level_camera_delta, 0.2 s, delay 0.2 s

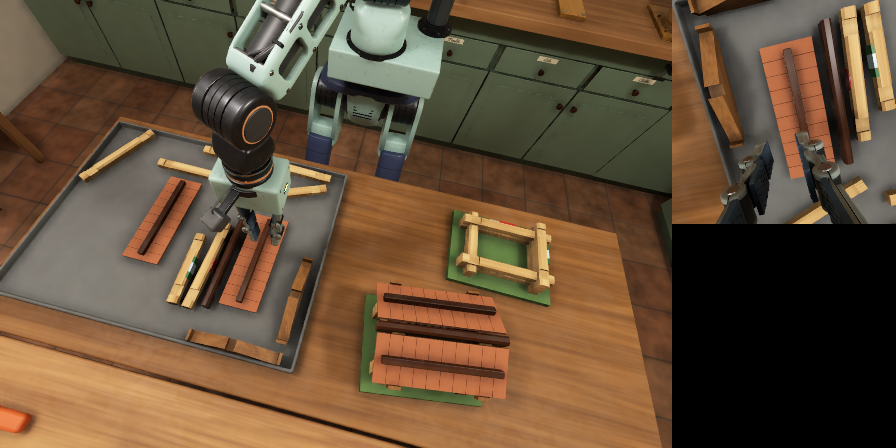R -88 540 284, 0 100 0, -98 0 19, 28. Base. Camera 671, 7 87 49, 100 -8 0

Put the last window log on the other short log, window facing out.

R385513498500499500501
